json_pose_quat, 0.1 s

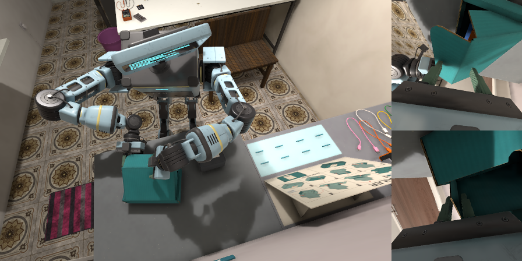R 562 -128 113, 96 -4 -27, 6 99 8, 22. L 563 -4 167, -12 -54 -83, 99 1 -15, 66. Base. Camera 788 196 862, -49 -4 -87, -2 100 -4
{"right": {"position": [0.562, -0.128, 0.113], "rotation": [0.605, 0.048, 0.795, 0.014], "gripper": 0.022}, "left": {"position": [0.563, -0.004, 0.167], "rotation": [0.148, 0.658, 0.694, -0.251], "gripper": 0.066}, "base": [0.000, 0.000, 0.000]}

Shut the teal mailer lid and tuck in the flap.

{"right": {"position": [0.535, -0.135, 0.121], "rotation": [0.569, 0.023, 0.822, 0.000], "gripper": 0.023}, "left": {"position": [0.562, -0.004, 0.166], "rotation": [0.148, 0.658, 0.694, -0.250]}}
